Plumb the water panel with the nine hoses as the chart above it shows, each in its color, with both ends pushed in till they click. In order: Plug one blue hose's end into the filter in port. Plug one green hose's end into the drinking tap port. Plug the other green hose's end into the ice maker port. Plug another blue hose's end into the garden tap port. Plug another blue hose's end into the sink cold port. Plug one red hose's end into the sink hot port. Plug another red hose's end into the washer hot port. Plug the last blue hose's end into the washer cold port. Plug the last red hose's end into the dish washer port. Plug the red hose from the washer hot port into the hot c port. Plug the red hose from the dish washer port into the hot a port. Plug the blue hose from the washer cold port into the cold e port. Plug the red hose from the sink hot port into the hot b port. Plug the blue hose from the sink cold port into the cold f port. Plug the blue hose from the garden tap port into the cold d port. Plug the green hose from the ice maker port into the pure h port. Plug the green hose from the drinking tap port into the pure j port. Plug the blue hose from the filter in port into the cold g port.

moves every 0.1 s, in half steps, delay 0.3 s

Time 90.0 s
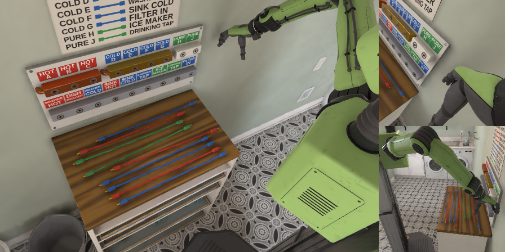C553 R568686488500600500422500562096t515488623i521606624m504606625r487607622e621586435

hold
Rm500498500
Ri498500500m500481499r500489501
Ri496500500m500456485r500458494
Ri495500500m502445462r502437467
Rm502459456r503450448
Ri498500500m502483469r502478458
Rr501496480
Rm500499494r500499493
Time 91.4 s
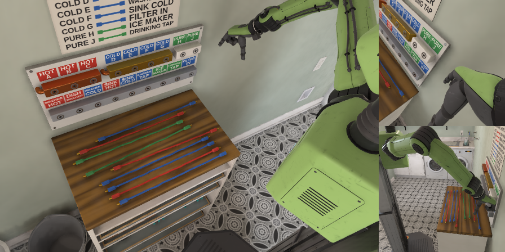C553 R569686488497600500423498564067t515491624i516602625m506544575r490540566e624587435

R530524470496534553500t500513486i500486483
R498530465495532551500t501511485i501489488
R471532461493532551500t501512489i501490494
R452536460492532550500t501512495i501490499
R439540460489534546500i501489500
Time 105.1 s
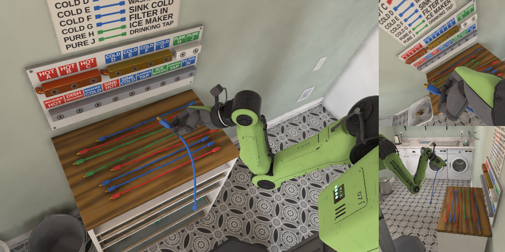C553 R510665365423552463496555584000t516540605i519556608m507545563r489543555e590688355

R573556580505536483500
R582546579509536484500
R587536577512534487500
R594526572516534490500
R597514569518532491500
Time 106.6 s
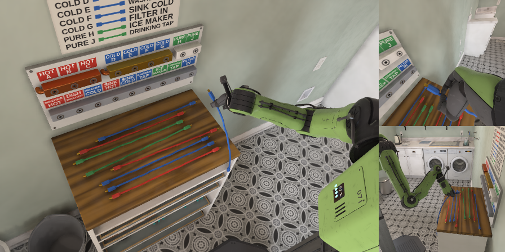C553 R542697422447582521568526569000t516540605i519556608m507545563r489543555e615679390

Rt505523483
hold
hold
B502500495
B506500481
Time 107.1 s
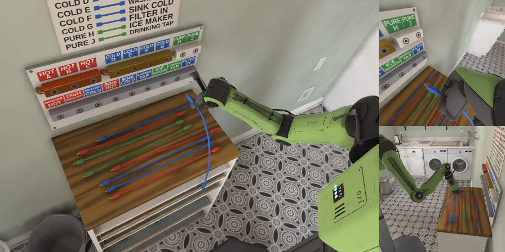C553 R530699420450586509563529572000t516540606i519556608m507545563r489543555e606680387

R500500500 B512500464
B517499453
R499502503 B519499452
B517500459
B512500471
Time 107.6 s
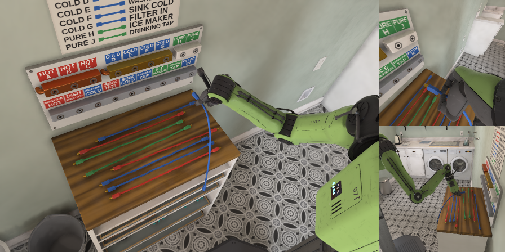C553 R539699428450586513569529566000t516540606i519556608m507545563r489543555e611680390

B505500487
R501496496
hold
hold
R501502502499500498500
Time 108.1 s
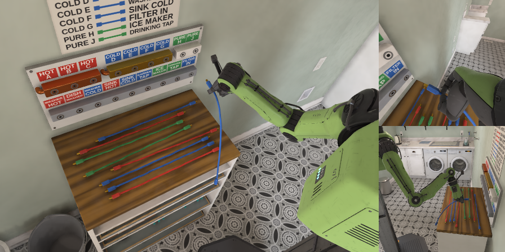C553 R547700440452586519576530558000t516540606i519556608m507545563r489543555e614680392

hold
hold
R499498498
hold
hold
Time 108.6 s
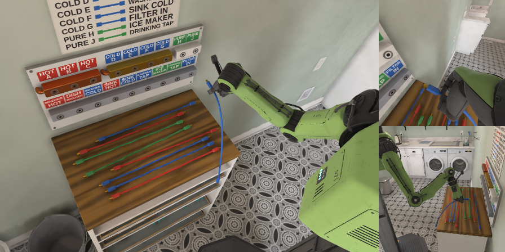C553 R548700440453586518576529558000t516540606i519556608m507545563r489543555e615680392

R497504503499500498500
R491524522494500494500
R482546545489500487500
R478558557484500485500
R477560561484498485500
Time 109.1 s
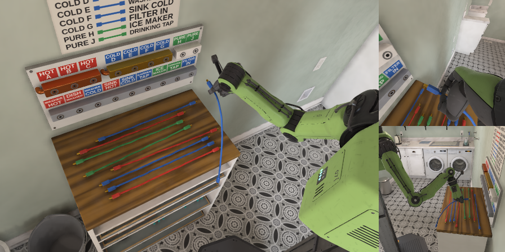C553 R548700440453587518576529558000t516540606i519556608m507545563r489543555e613680392

R477554561484498486500
R479546561486498490500
R480534556490498495500
R480522552494498500500
R484512544
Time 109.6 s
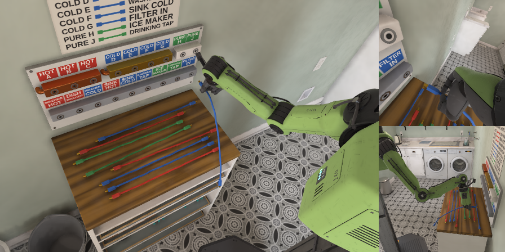C553 R542716455465594504579527554000t516540606i519556608m507545563r489543555e597673397

R489504534499500503500
R494500519
hold
hold
hold
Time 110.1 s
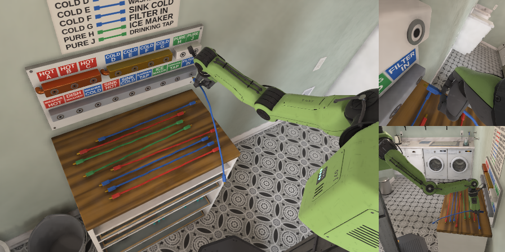C553 R538720467465594499579530554000t516540606i519556608m507545563r489543555e588666402

hold
hold
R499500503
R498498507501500502500
R496498508
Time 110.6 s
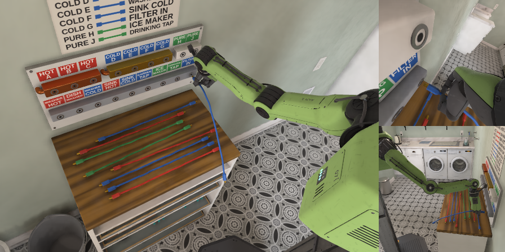C553 R538720467465594499579530554000t516540606i519556608m507545563r489543555e589666402

R496498506
R496500506
R494500506498500501500
R493498509
R493498511
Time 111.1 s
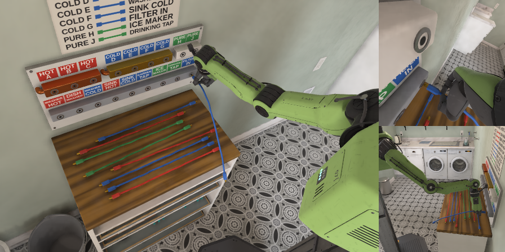C553 R537720469464593499578531554000t516540606i519556608m507545563r489543555e587664403

R493498511501500502500
R493498511501500502500
R495498510
R495498508
hold
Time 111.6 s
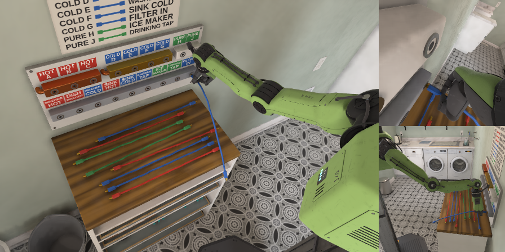C553 R536720470463593498578532554000t516540606i519556608m507545563r489543555e585662404

hold
R498498505
R496500508
R493500515498500501500
R488496519499500503500
